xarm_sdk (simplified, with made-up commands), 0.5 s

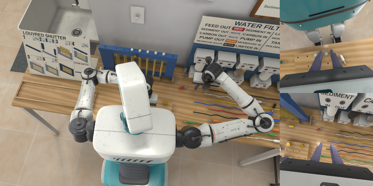R 363 -331 984, 16 -1 -99, -10 -100 0, 34. L 237 -29 852, -31 3 -95, 10 99 0, 34. Base. Camera -210 -33 2106, 42 2 -91, 6 -100 0
right.set_servo_cartesian([363.5, -331.1, 984.3, -179.7, -9.3, -5.7])
right.set_gripper_position(224)
left.set_servo_cartesian([236.9, -28.8, 852.3, 179.9, -17.9, 174.2])
left.set_gripper_position(224)
base.move(0.0, 0.0, 0.0)

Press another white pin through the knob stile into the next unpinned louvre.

left.set_servo_cartesian([237.0, -28.9, 859.3, 179.9, -17.9, 174.2])
left.set_gripper_position(0)
